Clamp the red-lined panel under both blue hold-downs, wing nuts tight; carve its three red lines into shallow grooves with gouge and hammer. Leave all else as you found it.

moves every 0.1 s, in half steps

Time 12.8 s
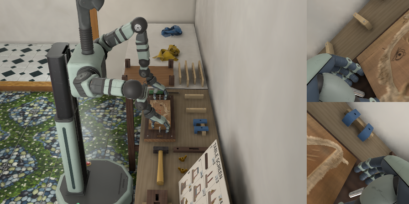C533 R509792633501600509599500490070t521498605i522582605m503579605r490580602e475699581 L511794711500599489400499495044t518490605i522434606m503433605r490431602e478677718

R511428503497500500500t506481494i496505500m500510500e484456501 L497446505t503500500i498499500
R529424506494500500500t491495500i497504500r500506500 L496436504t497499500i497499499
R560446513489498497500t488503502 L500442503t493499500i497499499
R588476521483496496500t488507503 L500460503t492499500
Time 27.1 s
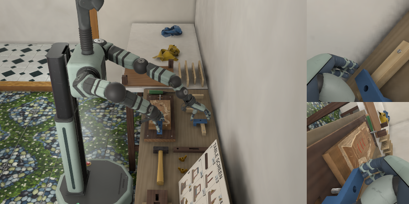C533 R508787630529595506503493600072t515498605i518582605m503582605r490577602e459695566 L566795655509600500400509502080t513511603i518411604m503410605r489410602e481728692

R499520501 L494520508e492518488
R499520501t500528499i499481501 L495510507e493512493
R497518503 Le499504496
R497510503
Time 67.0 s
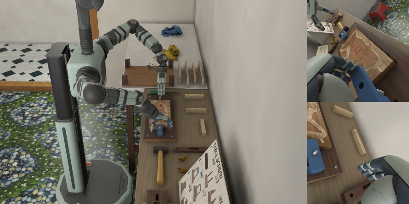C533 R509771606501600501587499549081t513490603i518589604m503590605r489590602e437691556 L509784715500600492501508600071t513502604i517418605m503417605r490422602e465704782

hold
hold
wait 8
Lt500470498m501507500
hold
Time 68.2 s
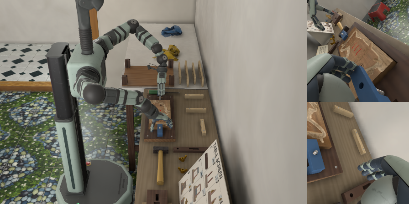C533 R509771606501600501587499549081t513490603i518589604m503590605r489590602e437691556 L509784715500600492501508600071t513502604i518418605m503418606r490422602e465704782

hold
hold
hold
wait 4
Lt503471499m500508500
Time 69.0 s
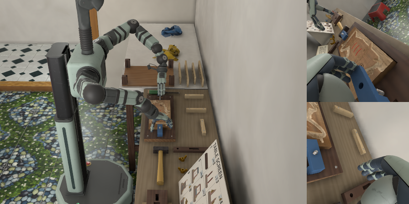C533 R509771606501600501587499549081t513490603i518589604m503590605r489590602e437691556 L509784715500600492501508600071t512502604i518418605m504417606r490422602e465704782

hold
hold
hold
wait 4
L497506497502500496500
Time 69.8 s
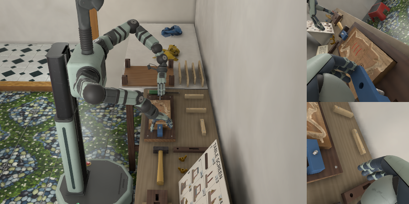C533 R509771606501600501587499549081t513490603i518589604m503590605r489590602e437691556 L509784715500600492501508600071t513502604i518418605m504417606r490422602e465704782

L499512496503498495500
L499516496503498495500
L499516496503498497500
L499518499
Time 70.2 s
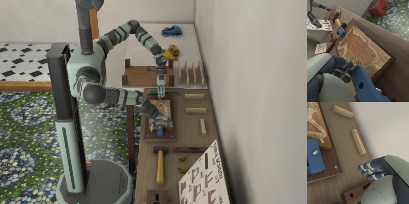C533 R509771606501600501587499549081t513490603i518589604m503590605r489590602e437691556 L510787714503600494500506600071t513502604i518418605m504417606r490422602e466705782

L497520500
L497522500
L499518501
L499510501
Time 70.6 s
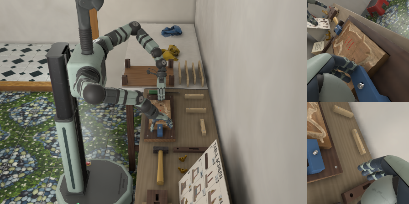C533 R509771606501600501587499549081t513490603i518589604m503590605r489590602e437691556 L510792714503600494500506600071t513502604i518418605m504417606r490422602e468707781

hold
hold
L497498500
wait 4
Lt503470499
hold
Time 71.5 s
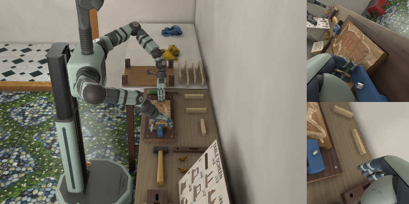C533 R509771606501600501587499549081t513490603i518589604m503590605r489590602e437691556 L510793714503600494500506600071t513502604i518418605m504417606r490422602e468707781

hold
hold
hold
hold
hold
hold
hold
hold
hold
hold
hold
hold
hold
hold
hold
hold
Lt501470498
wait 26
Lt500471498
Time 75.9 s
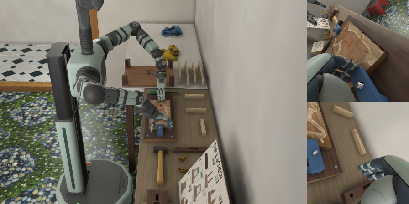C533 R509771606501600501587499549081t513490603i518589604m503590605r489590602e437691556 L510793714503600494500506600071t513502604i518418605m504417606r490422602e468707781

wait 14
Lt502471499i499523501
hold
hold
hold
hold
